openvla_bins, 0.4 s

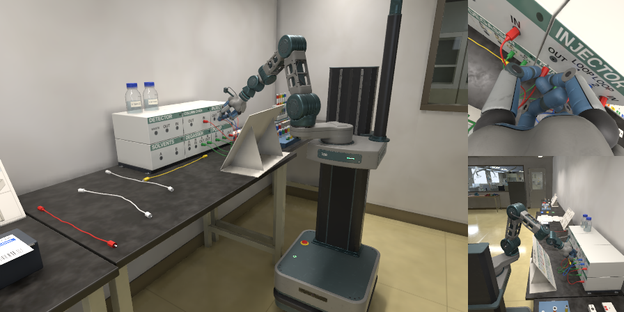R -58 -204 1607, -65 64 41, 54 1 84, 0, tips 0 -26 160, 5 0 152, 0 -12 139, 23 0 98. Base. Camera 1250, -2 -96 -29

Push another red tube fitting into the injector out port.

119 127 133 126 141 128 0 128 128 128 128 128 128 128 128 128 128 128 128 128 128 128
